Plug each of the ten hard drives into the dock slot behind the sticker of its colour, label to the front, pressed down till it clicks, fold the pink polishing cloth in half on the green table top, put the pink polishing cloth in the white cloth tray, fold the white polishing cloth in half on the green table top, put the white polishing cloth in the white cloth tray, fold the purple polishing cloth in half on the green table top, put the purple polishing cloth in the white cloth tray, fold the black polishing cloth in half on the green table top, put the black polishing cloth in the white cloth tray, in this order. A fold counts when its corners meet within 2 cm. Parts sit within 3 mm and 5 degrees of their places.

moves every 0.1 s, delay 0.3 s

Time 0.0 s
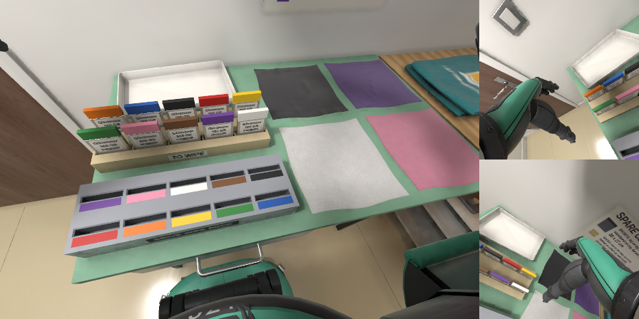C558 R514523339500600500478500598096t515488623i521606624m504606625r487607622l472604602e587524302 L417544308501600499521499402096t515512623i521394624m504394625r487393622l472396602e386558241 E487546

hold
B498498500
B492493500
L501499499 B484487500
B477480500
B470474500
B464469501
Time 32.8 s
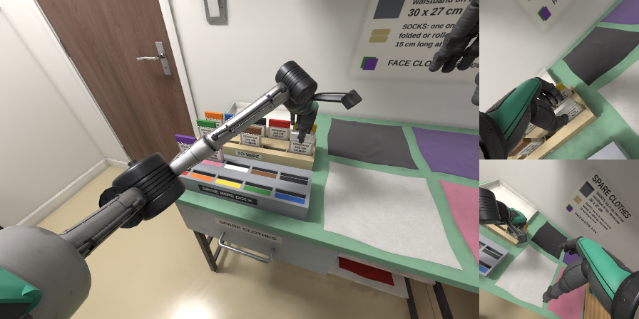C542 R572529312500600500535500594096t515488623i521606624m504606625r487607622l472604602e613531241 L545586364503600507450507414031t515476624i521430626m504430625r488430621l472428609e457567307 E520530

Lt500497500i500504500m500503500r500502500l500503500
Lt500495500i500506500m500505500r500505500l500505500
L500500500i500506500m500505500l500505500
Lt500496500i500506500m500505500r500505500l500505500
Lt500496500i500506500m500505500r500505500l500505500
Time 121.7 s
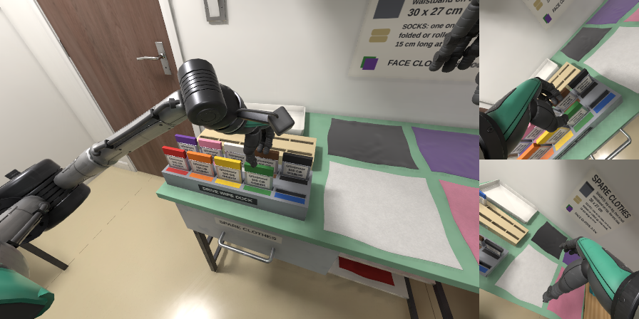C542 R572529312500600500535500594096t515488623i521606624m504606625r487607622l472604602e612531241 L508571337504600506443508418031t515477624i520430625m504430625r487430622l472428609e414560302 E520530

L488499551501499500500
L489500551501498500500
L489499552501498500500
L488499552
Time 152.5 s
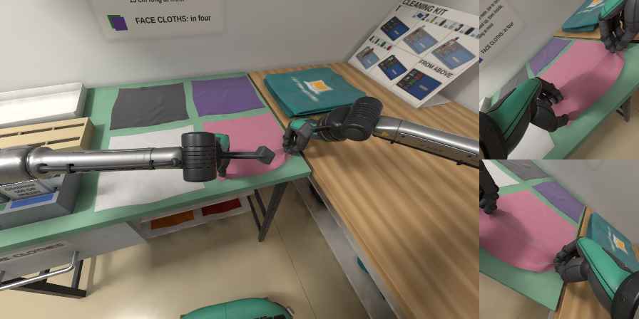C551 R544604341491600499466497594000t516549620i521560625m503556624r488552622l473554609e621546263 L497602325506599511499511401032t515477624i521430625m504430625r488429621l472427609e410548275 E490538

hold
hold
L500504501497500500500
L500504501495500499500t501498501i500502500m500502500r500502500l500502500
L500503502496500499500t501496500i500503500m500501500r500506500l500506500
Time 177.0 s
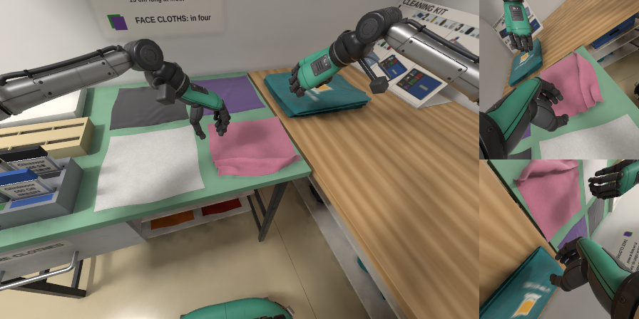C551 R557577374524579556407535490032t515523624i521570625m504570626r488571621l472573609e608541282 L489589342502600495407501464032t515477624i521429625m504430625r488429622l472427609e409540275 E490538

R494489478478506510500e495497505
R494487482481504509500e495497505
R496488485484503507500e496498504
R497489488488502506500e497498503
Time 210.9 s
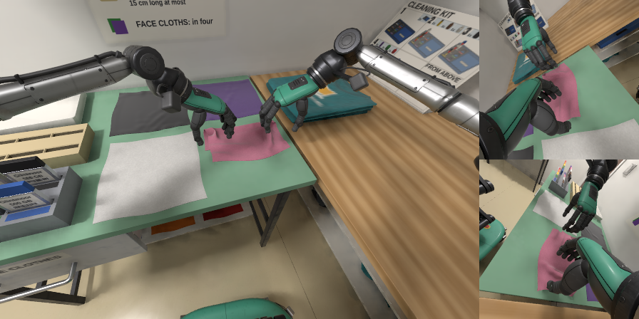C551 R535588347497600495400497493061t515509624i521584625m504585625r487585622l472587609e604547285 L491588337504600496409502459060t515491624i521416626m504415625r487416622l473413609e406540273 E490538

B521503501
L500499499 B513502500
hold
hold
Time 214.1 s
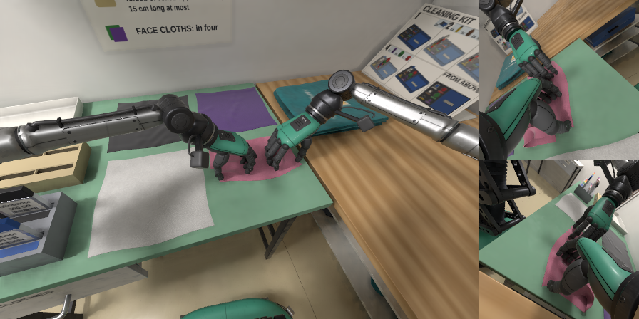C551 R539604331500600494407498464055t515512624i521581625m504583625r487579622l473581610e609552279 L504604322503600496406502467046t516482624i521423625m504420624r487421622l473419609e408546274 E490538

Rt501510498i500494499m500493500r500494500l500494500 L500501500t499502501m500505500r500507500l500507500
Rt499497502i500500501m500497501r500496500l500496500 L500501499t499506502i500499500m500503500r500503500l500502500
R499499500t498487504i500505501m500501501r500499500l500500499 Lt499510503i500497501m500501501r500499500l500498500
Rt498482504i500507502m500502501r500502500l500502500 L501501500500500500500t499513502i500496501m500500501r500496500l500496500
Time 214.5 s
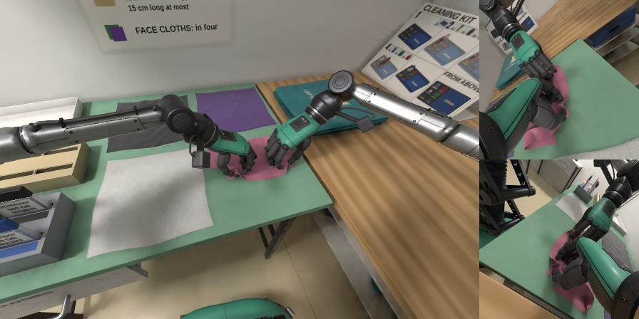C551 R539604330500600494407498464015t517539619i521566623m504573624r487574622l472576610e609552279 L505604322504600496406503467023t516466621i521430624m504425624r488428622l473426609e408546274 E490538

R499500500t499487503i500504501m500501501r500501500l500501500 Lt499511502i500498501m500502501r500498500l500499500
R499500499 Lt499510501
R499500500499500501500t500497501i500498500m500498500r500498500l500498500 L500502500t500506501i500502500m500502500r500502500l500503500
R500501500l500497500 Lt500499500m500501499r500506500l500506500
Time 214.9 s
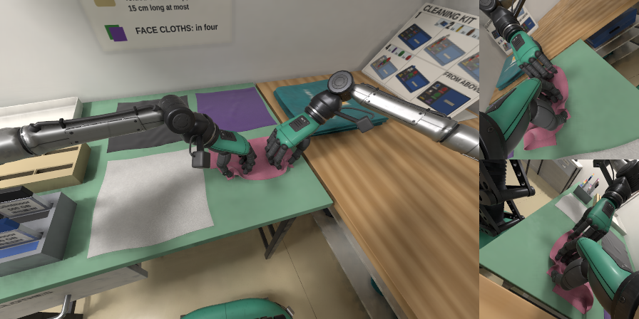C551 R538604331500600494407498464033t515525624i521573625m504573625r487574622l472576609e609552279 L505604322505600496406503467032t515474623i521427625m504427625r487426622l473424609e408546274 E490538

R500501500t500500501i500497500m500497500r500497500l500498500 Lt500493499i500504499m500502499
R499501499t500503500i500499500m500499500r500494500l500494500 L501502500t501488498i500506499m500503499
Rt501508498i500496499m500498499r500494500l500494500 L502502500500500499500t501482496i500508498m500504499
Rt500502500i500499500m500499500r500497500l500497500 Lt502478493i500510498m500506499r500502500l500501500
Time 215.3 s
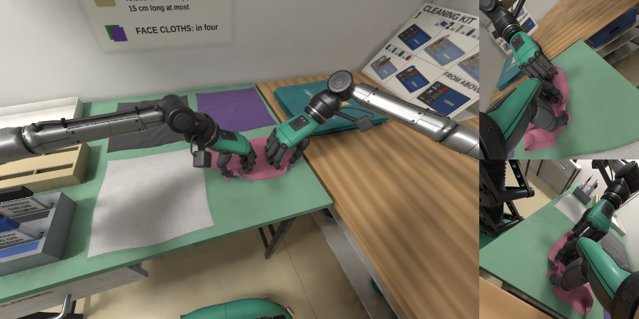C551 R538604330499600494407496464032t515524624i521570625m504571625r487572622l472574609e609552279 L505604322504600496406503467031t515475623i521429625m504428625r487431622l473429609e408546274 E490538

Rt500507499i500497500m500498500r500497500l500497500 Lt502482494i500510498m500506499r500503500l500503500
R500501500500500501500t500500501i500500501r500499500l500499500 Lt501491497m501506500r500504500l500504500
R500501500t500504500i500496500m500495500r500497500l500497500 L499500499501500499500i499506499m501505500r500504500l500505500
Ri500496500 Lt500496499m500504500r500504500l500504500
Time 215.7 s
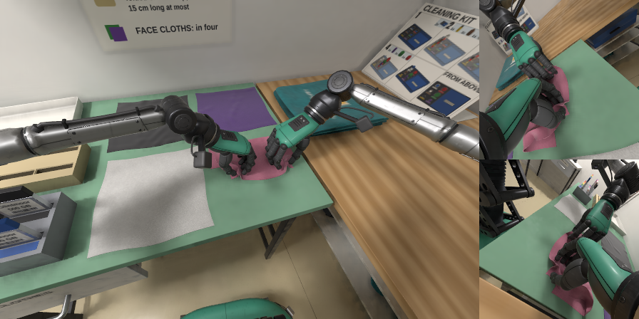C551 R538604330499600494407497464027t515527624i521568625m504569625r487566622l472568609e609552279 L506604322505600496406504467002t517454618i521439623m504434624r488434622l473431609e408547274 E490538

R499501499499500501500t499505500i500494500m500495500r500496500l500496500 L499501500500500499500t500495498i499507498m500504499r500504500l500504500
Rm500495500 Lt501494499i500508498
Rt501513496i500494498m500497499r500496500l501495500 Lt501491497i500509497m500504499r500502500l500502500
R499502500t502526491i499488496m500494498r500495500l501495500 L499500500500500499500t501488495i500511496m500505499r500502500
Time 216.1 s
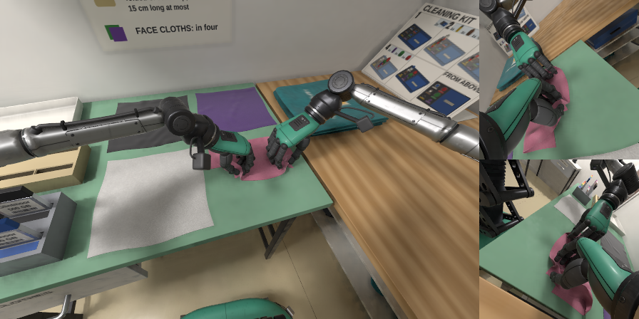C551 R538604330498600493407496464021t515528625i521563626m504564625r487563622l472565609e609552279 L506604322506600497406505467000t516454619i520439624m504438624r488439622l473437609e408547274 E490538

R499502500500500501500t503530487i499485494m500493497 Lt502487494i500513496m500506499r500502500l500502500
R500500500500500502500t502521491 L500501500t502485493i499514495m500506498
Rl500499500 Li499515495r500502499l500502500
Ri500487495m501494498r500498500l500499500 Lt501484492i499516495m500506498
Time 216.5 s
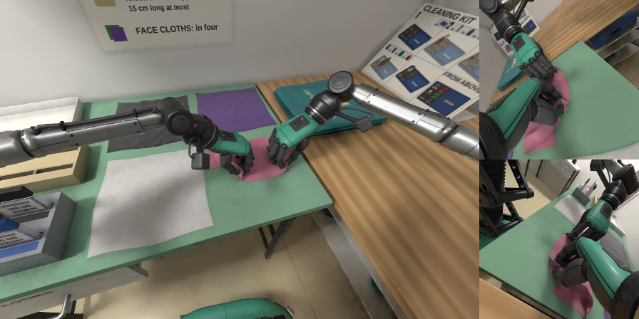C551 R538604330497600493407495464001t516542621i520557624m504559624r487558622l473560609e609553279 L506604322508600497406506467000t517453620i521439625m504440624r488441622l473439609e407547273 E490538

Rt503520491i500486495m501493498l500498500 L500501500501500499500t502484492r500502500l500502500
Rt503520490i499485494r500498500 Lt502483492i499516494m501506498
Rt502521490m500492497r500498500l500498500 L500501500500500500500i499516494m501506498r500502500l500502500
Ri499484494 L500501500t502482491i499517494
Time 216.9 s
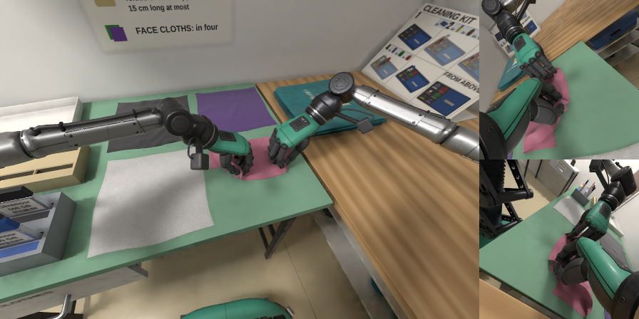C551 R538604330496600493407493464000t516543621i521558625m504559625r487556622l473558609e609553278 L506604322508600497406507467000t517453620i521439625m504442624r488443621l473441609e407548273 E490538

Rm500492497
Rr500499500l500499500 Lm500507497r500501500
Ri499483494m501491497r500499500 Lt502481491i499518493l500501500
Rt503522489l500499500 Lr500501500
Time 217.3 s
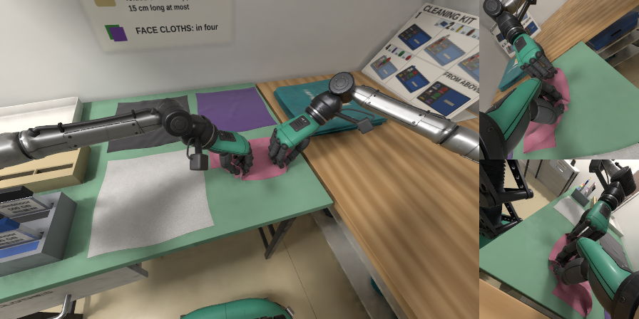C551 R538604330496600493407494464000t516543622i521558625m504559625r487554622l473556609e609553278 L506604322509600497406507467000t517453620i521439626m504442624r488445622l473443609e407548273 E490538

Rt503523489r500499500l500499500 Lr500501500
Ri500483493m500491496r500498500l500498500 Lt502481490
Lr500501500l500501500
Rt503524488
hold
Lm501505498
hold
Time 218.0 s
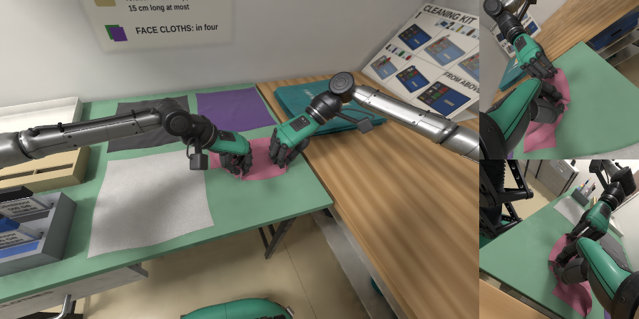C551 R538604330496600493407494464000t515543622i519557625m504558625r487551622l473553609e609553279 L506604322509600498406507467000t517452621i522439626m504444624r488447622l473445609e407548273 E490538

hold
R500498501500501500500 L500499500
R498494502500503501500 L498495502
R496486506501504501500 L496488507501500500500i498519493
R494479509501505500500e498492505 L493481512502499500500
R493476513501505500500e496491507 L492477516
R493476516501505501500e493493509 L492477518t502480490m500506498
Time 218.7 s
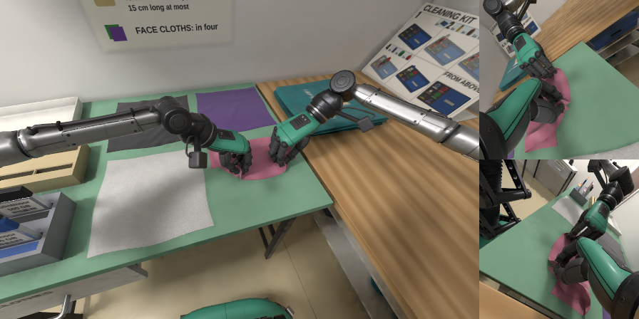C551 R537602331495600493406493468000t515543622i520557625m504558625r487551622l473553609e609552278 L505602323508600498406507467000t517452621i523439626m504444624r488447622l473445609e407547273 E490538

R493478519501505501500e491495510 L494477521501500501500
R495479521501505500500 L495478522r500501500
R495480522501505500500 L495479523501499500500i497520492m501506497l500501500
R495479523501505501500 L495479523501499500500t502480489r500501500
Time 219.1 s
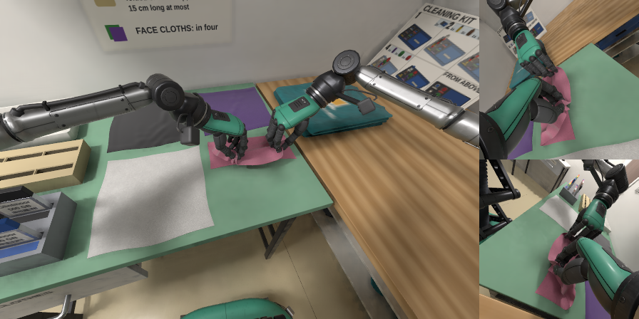C551 R534591339494600495403493475000t515543622i520557625m504558625r487551622l473553609e607549282 L502592332508600500406507467000t517452621i523439626m504445624r488447622l473445609e408543274 E490538

R495480523501505501500 L494479523
R495480522501504500500 L495479522501499500500
R495482523501504500500 L494481524502499500500e511490507
R494484525501505500500 L494483525
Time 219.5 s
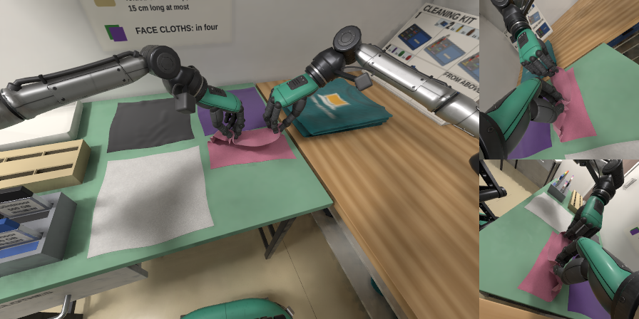C551 R532584347493600496402492481000t515543622i520557625m504558625r487551622l473553609e602547287 L500584340508600501406507466000t516452621i521439626m504445624r488448622l473446609e412541277 E490538

R494490527502505500500 L493489527501499501500
R494496528502505500500 L494495529501499501500
R494501528502505500500 L494500529
R494505527501505500500 L494504527502500500500
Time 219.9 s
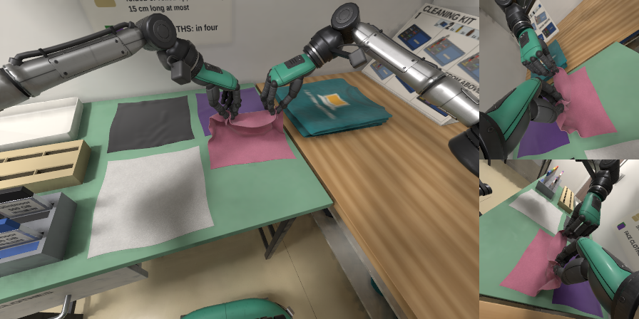C551 R530578358493600498401493487000t515543622i520557625m504558625r487551622l473553609e594545293 L498578351508600502407508465000t516452621i521439626m504445624r488448622l473446609e417538280 E490538

R495505521501505501500 L495506521502499500500
R497504514502505501500 L497504515
R499502508 L498502508
hold
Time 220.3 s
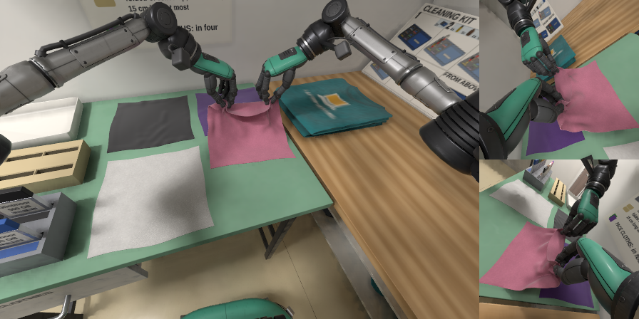C551 R528579369492600499401492494000t515543622i520557625m504558625r487551622l473553609e585544297 L495579362507600504407508465000t516452621i521439626m504445624r488448622l473446609e425539283 E490538

hold
hold
hold
R500501498500501500500e504498499 L501502498
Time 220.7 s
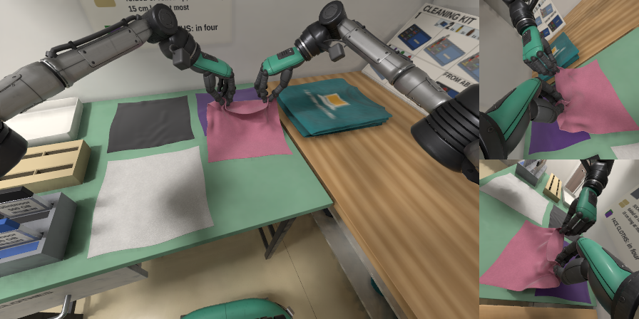C551 R527580371492600501400492497000t515543622i520557625m504558625r487551622l473553609e584544298 L495580364507600504407508464000t516452621i521439626m504445624r488448622l473446609e427539284 E490538

R501504495499501500500e507499498 L501505496
R502508491 L502509493499501500500
R503512488499501500500 L502512490e492504497
R503514486499501500500 L502514487499501499500e489505496
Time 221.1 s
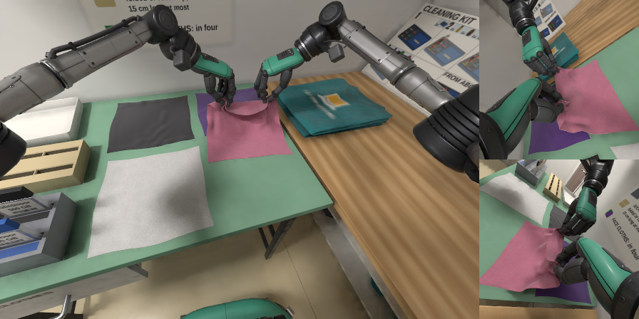C551 R528581370492600501400492498000t515543622i520557625m504558625r487551622l473553609e586544297 L495581363507600504407508464000t516452621i521439626m504445624r488448622l473446609e427539283 E490538

R503515484498501500500 L502515485499501499500
R503515482 L503516484
R504514482 L504515484499501500500
R504513482499501500500 L503513483499501499500
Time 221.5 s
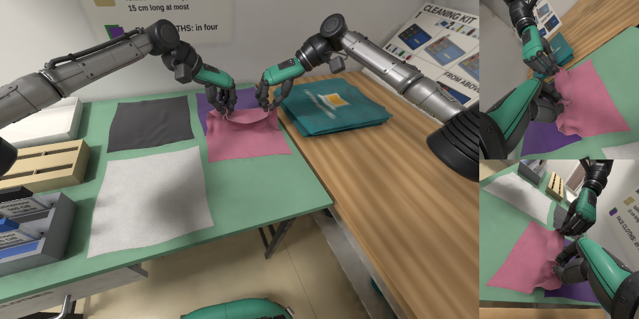C551 R529586365492600499400492499000t515543622i520557625m504558625r487551622l473553609e591547294 L496586359508600503407508465000t516452621i521439626m504445624r488448622l473446609e423542282 E490538

R503513482 L503513482498501499500
R503512482498501501500 L502513482
R503512481 L503513482
R504512482 L503513481499501499500
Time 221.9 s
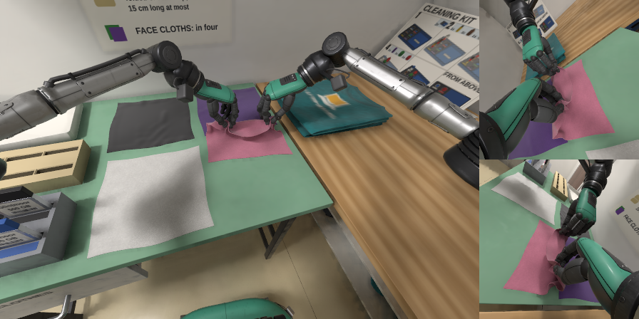C551 R530592357492600499400492500000t515543622i520557625m504558625r487551622l473553609e598550289 L497592352509600501406509466000t516452621i521439626m504445624r488448622l473446609e418545279 E490538

R503513482499500500500 L504512482e491503495
R503512483498501500500 L503511483498501500500
R503511484 L502510485
R502508488 L501508489499501499500
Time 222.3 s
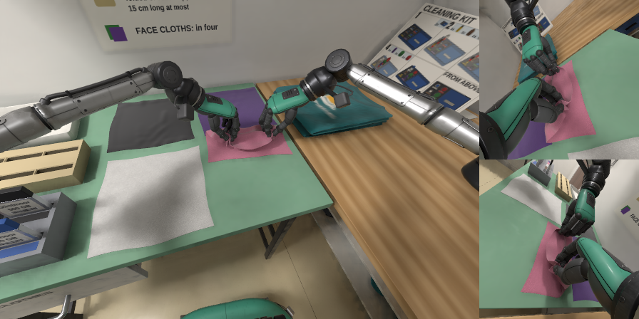C551 R531598349491600497400491501000t515543622i520557625m504558625r487551622l473553609e604552284 L499598343510600500406509467000t516452621i521439626m504445624r488448622l473446609e414547277 E490538

R501505492499500500500 L502506492499501499500
R501503496
hold
hold
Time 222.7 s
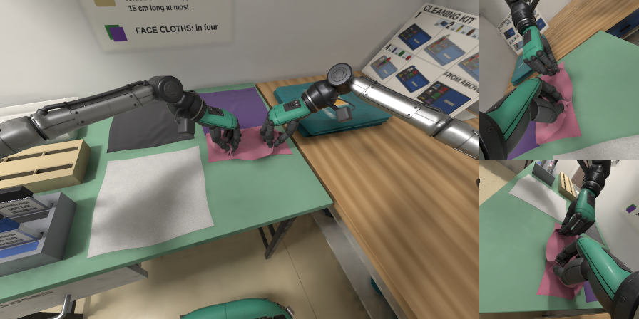C551 R532601344491599495400491502000t515543622i520557625m504558625r487551622l473553609e607553281 L499601339510599498406509468000t516452621i521439626m504445624r488448622l473446609e412549276 E490538

hold
R499499500
hold
hold
hold
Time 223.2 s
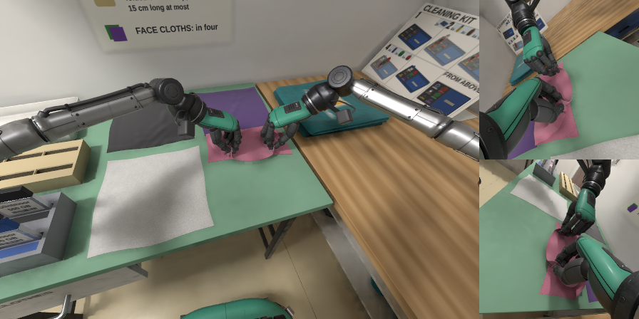C551 R532601344491599495400491502000t515543622i520557625m504558625r487551622l473553609e607553281 L499601339510599498406509468000t516452621i521439626m504445624r488448622l473446609e412549276 E490538

hold
R499504500500500499500 L502503501500500501500
R497508501500500498500t504524489 L505507502500500502500
R498508501t503517493i501487495m501493497r500502500l500502500 L504507502t502487494i499516494m500504498r500499500l499499500
R499504500t501504499i501494498m501496499r500505500l500505500 L502504501t500501500i500509497m500501500r500496500l499496500
Rt500494502i501499500m500499500r500506500 Lt499511503i500504499m500498501r500494500l500494500
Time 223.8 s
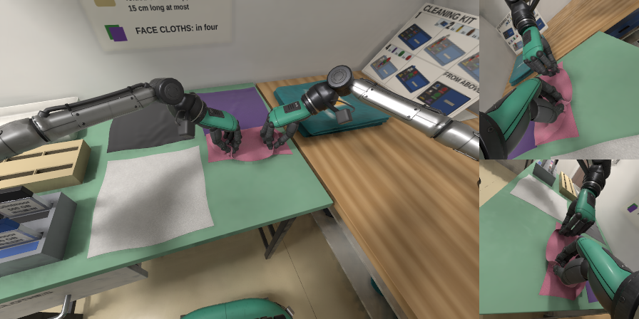C551 R532603344493600495400493502000t515543622i520557626m504558625r487551622l473553609e606553281 L500602339509600498406507468000t516452621i521439626m504445624r488448622l473446609e413549276 E490538

R500500499t499491502i500502500m500501500r500507500l500506500 Lt499514503i499502499m500496501r500494500l500494500
R502500500t499489502i500504500m500503500r500506500l500506500 L498501499t499515503i499499499m500493501r500495500l500495500
R503500501i500503500m500502500r500502500l500503500 L497500499t499511502i500498500m500496501
R503500501t500489501i500505500m500504500r500504500l500505500 L496500499t499513501i500495500m500495500r500495500l500495500
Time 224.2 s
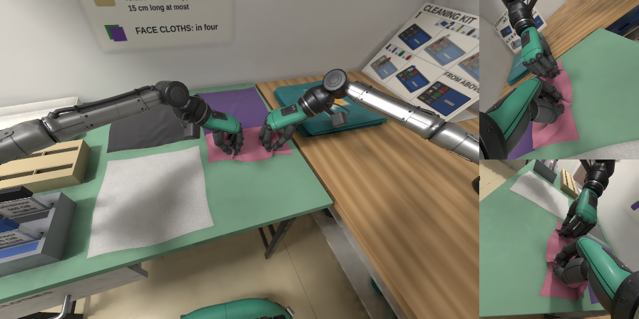C551 R531604344493600495400493502004t515539624i521557626m504558626r487557622l473559609e606554281 L501603340508600498406507468003t515460623i521442625m504443625r488442621l472440609e414549277 E490538

R503501501t500492501i500502500m500502500r500502500l500502500 L495501499i500497500m500498500r500497500l500497500
R503501501t500488500i500505500m500506500r500506500l500506500 L495501499t500513500i500494500m500495500r500494500l500494500
R504501500t500492500i500502500m500502500r500502500l500502500 L496501499i500497500m500497500r500497500l500497500
R504501500t500488500i500506500m500506500r500506500l500507500 L496501499t500512500i500494500m500494500r500494500l500494500
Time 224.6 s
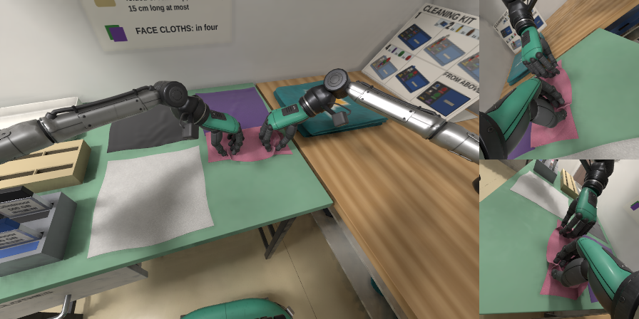C551 R532604345493600495400493502016t515531624i521562626m504562626r487562622l472564609e606553281 L500603339508600498406507468017t515470624i521438625m504438625r488438621l472435609e413549276 E490538

R504500501t500492500i500503500m500503500r500503500l500503500 L496501499t500509500
R503500501t500488500i500507500m500507500r500507500l500507500 L495501499t501510500i500494500m500494500r500494500l500494500
R503501501t500492500i500503500m500503500r500504500l500503500 L495501498t501508500i500495500m500495500r500495500
R503501501t500490500i500506500m500506500r500507500l500506500 L496501498t501509500i500495500m500495500r500495500l500495500
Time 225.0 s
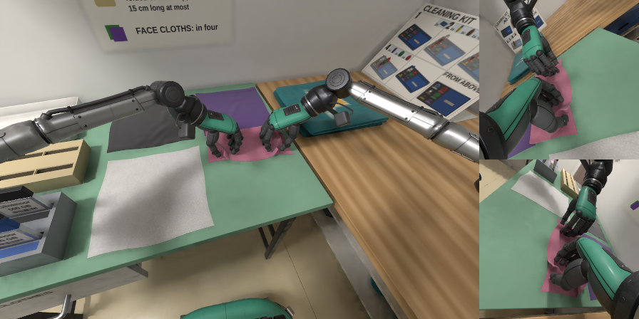C551 R533603345493600495400493502028t515523624i521567626m504567626r487567622l472570610e607553281 L498603339508600498406507468033t515480624i521432625m504432625r487432621l472430609e411549275 E490538

R504500501t500493500r500504500e502496500 L496501498i500495500m500495500r500495500l500495500
R504500500t500490500i500507500m500507500r500506500l500506500 L496501499t500507500i500495500m500495500r500495500l500495500
R504500500t500493500i500503500m500503500r500503500 L496501499t500506500i500496500m500496500r500496500l500496500
R503500500t500492500i500506500m500506500r500506500l500506500 L496501499t500508500i500495500m500495500r500495500l500496500
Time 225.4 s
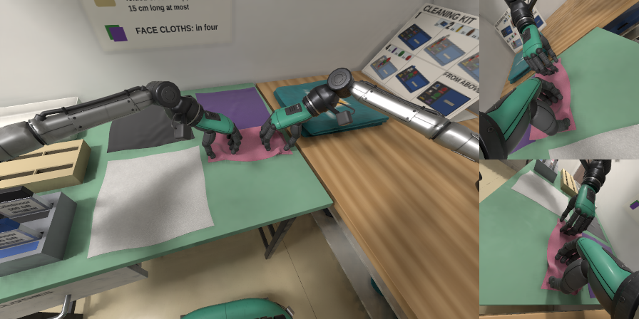C551 R535603345493600495400493502044t515514624i521574626m504574626r487575622l472577610e607553281 L496603338508600498406507468048t515488624i521425625m504425625r487424622l472422609e410550275 E490538

R503500501 L495501499m500497500l500497500
Rt500498500 Lt499505501l500498500
Rt500505501 Lt499501501
Rt500506501 Lt499499501
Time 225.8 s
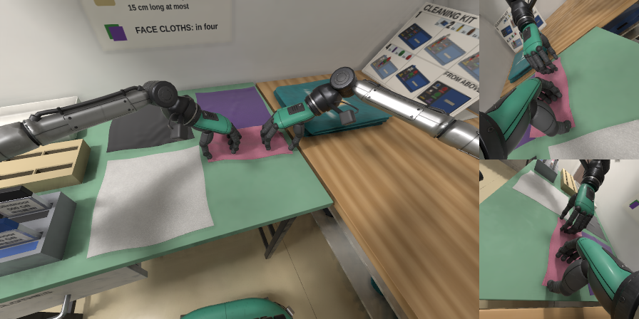C551 R536603345493600495400493502060t515506624i521580626m504581626r487581622l472583610e608552280 L495603338508600498406507468059t515493624i521419625m504419625r487419622l472417609e409549274 E490538

Rt500505501 Lt500497500
Rt500503500 Lt500496500
Lt500495500
Lt500494500
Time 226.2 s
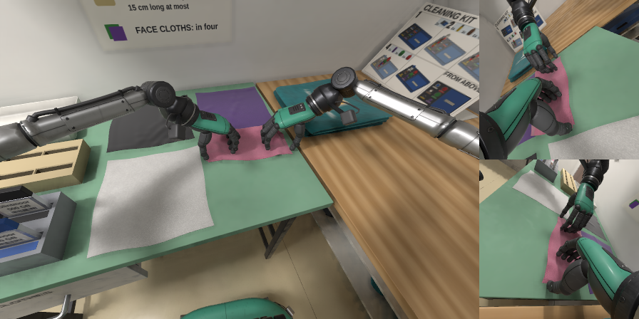C551 R536603345493600495400493502056t515510625i521581626m504582626r487582622l472584610e608552280 L494603338508600498406507468061t515494625i521419625m504419625r487418622l472416609e409549274 E490538

R500497500 L501497500t500493500
R500493500500500499500t500498500i500502500m500502500r500502500l500502500 L501493500499500500500t500497500i500497500m500497500r500497500l500497500
R500485500500499499500t500497500i500503500m500503500r500503500l500503500 L501486500499500501500e501490502
R499479501500499499500 L500480502t500502500e501487503
R496475509500499499500 L499475509500501501500t500502500l500499500
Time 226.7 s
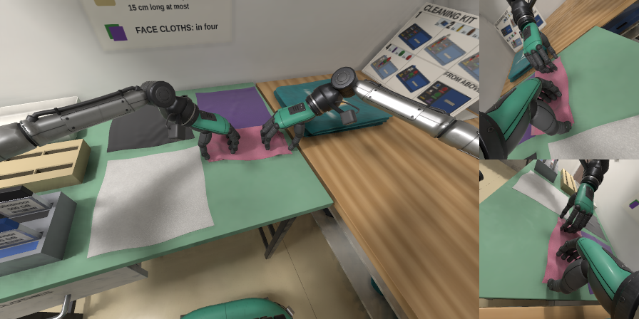C551 R536603345493600495400493502054t515512625i521581626m504582626r487582622l472584610e608552280 L494602338508600497406507468055t515489624i521418625m504419625r487418622l472416609e409549274 E490538

R493476517500499498500 L498476518
R490481527 L498480527500501501500
R488489531500499499500 L497488532
R489494529500498499500 L497493530500500501500
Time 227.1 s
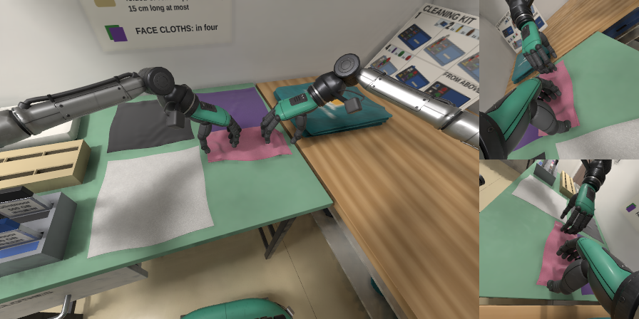C551 R535594348495600495400495500059t515510625i521584626m504584626r487585622l472587610e604549284 L494594341506600497405505469059t515490624i521416625m504416625r487415621l472413609e411545276 E490538

R491495524 L497495526500500502500
R494496517500499498500 L499496518
R496497510 L500497511500501501500
R498498505 L499498505
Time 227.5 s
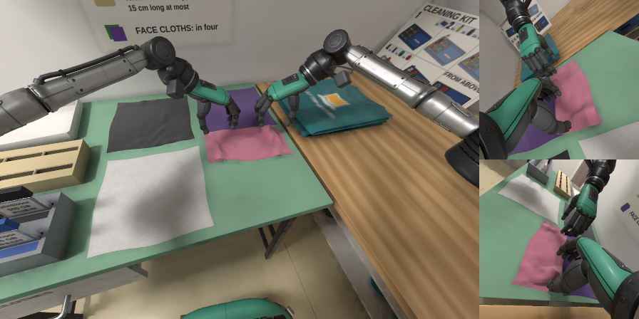C551 R531590359496600494400496498060t515510625i521584626m504584626r487585622l472587610e593548293 L493590352505600496405504469059t515490624i521416625m504416625r487415621l472413609e421543281 E490538

hold
R500500500501500500500
hold
hold
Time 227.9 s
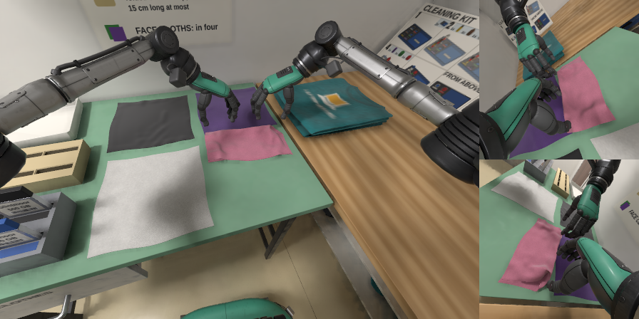C551 R530589364498600494400498498060t515510625i521584626m504584626r487585622l472587610e589547295 L493589357504600495405502470059t515490624i521416625m504416625r487415621l472413609e425542282 E490538

R500499500
hold
R500500499 L500501499
R501503498 L500503499
R501507498 L500507498
R502512496 L500512497
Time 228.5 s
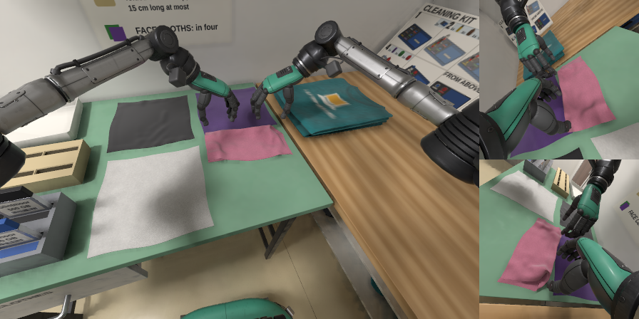C551 R530589364498600495400498498060t515510625i521584626m504584626r487585622l472587610e589547295 L493589357504600496405502470059t515490624i521416625m504416625r487415621l472413609e425543282 E490538

R502517495 L499517496e496504498
R502521495 L499521496
R502522496e504505497 L499521497
R502520497 L499521497
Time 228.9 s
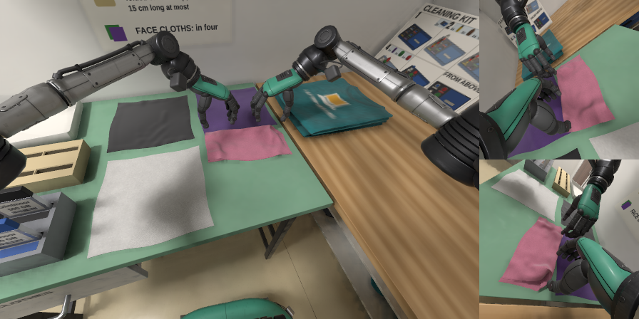C551 R530594362498600495400498498060t515510625i521584626m504584626r487585622l472587610e590549294 L493594356504600496405502470059t515490624i521416625m504416625r487415621l472413609e424544282 E490538

R501516498 L499516498
R500511499 L500510499
R500506499 L501506500
R500503500 L501504500
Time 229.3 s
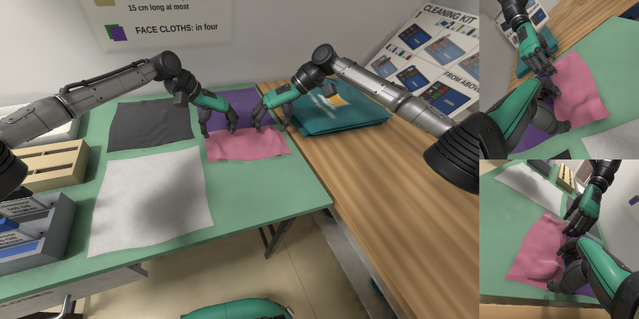C551 R531601361498600495400498498060t515510625i521584626m504584626r487585622l472587610e592552293 L492601355504600496405502470059t515490624i521416625m504416625r487415621l472413609e423548281 E490538

R500502500t500502500m500499500r500496500l500496500 Lt500499500i500502500m500501500r500501500l500502500
R499501500t500507500i500497500m500498500r500494500l500494500 Lt500496500r500505500l500505500
Rt500512499i500494500m500496499 L500502500t501491499i500505500m500502499r500506500l500506500
R499501500t501519498i499491499m500495499 Lt501484499i500507500m500504499r500505500l500505500
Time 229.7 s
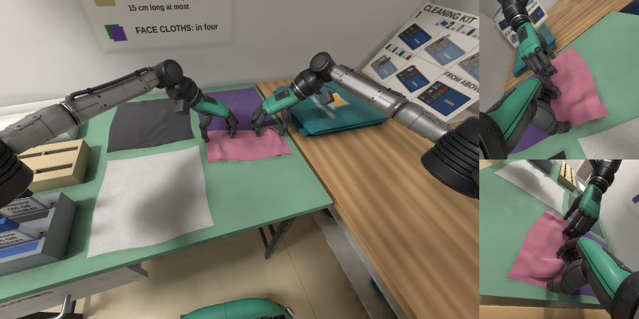C551 R531604361498600495400498498060t515510625i521584626m504585626r487585622l472587610e591553293 L493604355504600496405502470060t515491624i521416625m504416625r487415621l472413609e424549281 E490538

Rt501521497i499490499m500493499r500497500l500497500 L501502501t502477497i500511499m500506499r500504500
R498501500t501513498i500492499m500493500r500494500l500494500 L502501501t501479497i500510499m500507500r500504500l500504500
Rt500505499m500495500 Li500507499m500507500r500506500l500506500
Rt499495501i500501500m500498500r500499500l500499500 Lt500496500m500506500r500508500l500508500
